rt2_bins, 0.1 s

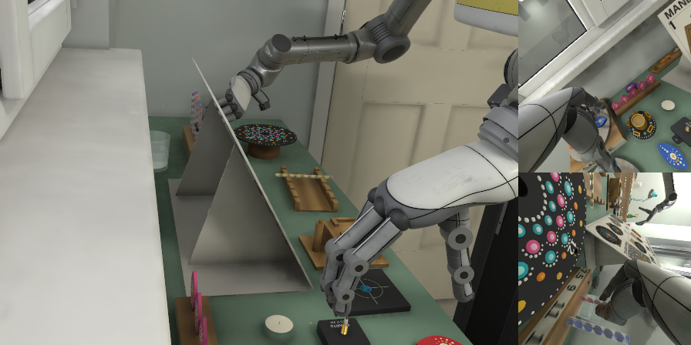R 564 -320 89, 85 8 -53, -6 100 4, 0, tips 17 39 134, 17 61 136, 7 49 68, -11 46 60. L 434 468 199, 0 0 -100, -100 0 0, 104, tips 9 10 133, 25 -112 135, 6 -113 135, -11 -113 131. Base. Camera 647 840 463, -18 -91 -38, -98 16 9

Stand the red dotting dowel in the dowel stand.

0 128 128 128 128 128 128 252 128 127 128 128 129 128 128 128 128 128 128 128 128 128 128 128 128 128 0 128 128 128 128 128 128 128 128 128 128 128 128 128 128 128
